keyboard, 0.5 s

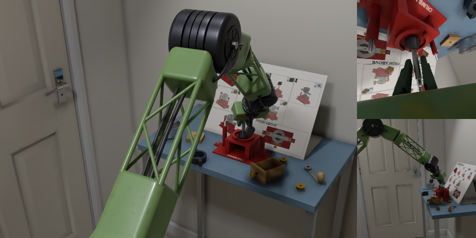R 203 721 1377, -11 77 63, -99 0 -17, 21. Base. Camera 832, -1 45 89, 100 3 0

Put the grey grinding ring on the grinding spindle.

> d3 r17 s14
